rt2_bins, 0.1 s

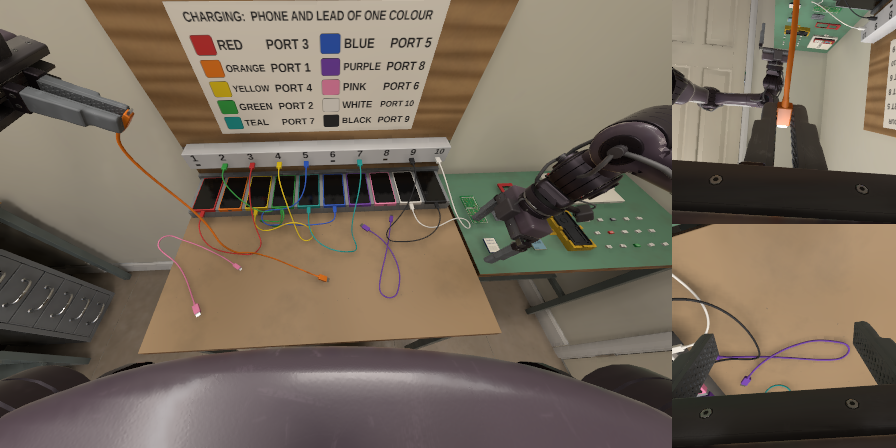R 414 -353 177, 2 24 -97, -99 12 1, 110. L 389 270 489, 6 -89 -45, 100 7 0, 11. Base. Head 0 55. Camera 133 7 636, 57 -1 -82, 0 -100 1

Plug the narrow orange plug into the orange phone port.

0 128 128 128 128 128 128 0 127 128 128 128 128 128 255 131 134 132 128 128
